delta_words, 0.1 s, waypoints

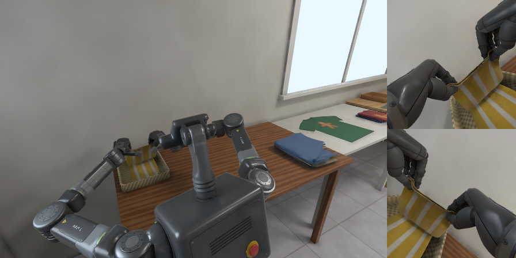R -268 540 1000, -45 75 49, -51 -67 54, 0, tips 15 41 123, 22 51 126, 3 48 125, -13 47 121, -28 49 110. L -384 539 946, -8 75 66, 10 67 -74, 0, tips 16 -38 124, 21 -51 126, 5 -47 124, -13 -47 122, -27 -49 110. Base. Camera 701, -2 41 91, 100 5 0

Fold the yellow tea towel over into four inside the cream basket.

R right 5 down 20 near 10 tipaway 0 open 1t506539476i496477487m502487492r500500500l500501500 L right 4 down 21 near 10 tipaway 1 open 1t505459476i497527486m500510494r500500500l500500500 B500500500
